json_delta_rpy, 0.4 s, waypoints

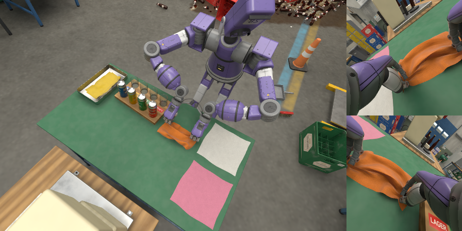R 501 -96 16, 2 0 -100, 99 -10 2, 0, tips 16 41 125, 21 57 124, 3 50 126, -13 47 122. L 510 79 16, 1 0 -100, -100 -4 -1, 0, tips 17 -42 122, 21 -59 124, 3 -50 126, -13 -50 122. Base. Camera 1026 172 1035, -48 -23 -85, -53 85 6

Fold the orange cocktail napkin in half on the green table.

{"right": {"position": {"x": 5.1, "y": -3.1, "z": 23.0}, "rotation": {"roll": -0.3, "pitch": 0.8, "yaw": -0.1}, "thumb": {"thumb_x": 1.3, "thumb_y": 22.6, "thumb_z": -9.2}, "index": {"index_x": -0.7, "index_y": -7.9, "index_z": -3.1}, "middle": {"middle_x": 1.3, "middle_y": -9.6, "middle_z": -4.9}, "ring": {"ring_x": 0.8, "ring_y": 0.4, "ring_z": 0.0}}, "left": {"position": {"x": 2.1, "y": 6.5, "z": 21.5}, "rotation": {"roll": -0.4, "pitch": -0.1, "yaw": 0.0}, "thumb": {"thumb_x": -0.1, "thumb_y": -15.0, "thumb_z": -6.1}, "index": {"index_x": -0.8, "index_y": 7.1, "index_z": -2.4}, "middle": {"middle_x": 1.4, "middle_y": 8.0, "middle_z": -3.9}, "ring": {"ring_x": 0.0, "ring_y": 0.1, "ring_z": 0.0}}, "base": {"forward": 0.1, "left": 0.1, "turn_left": 0.0}}
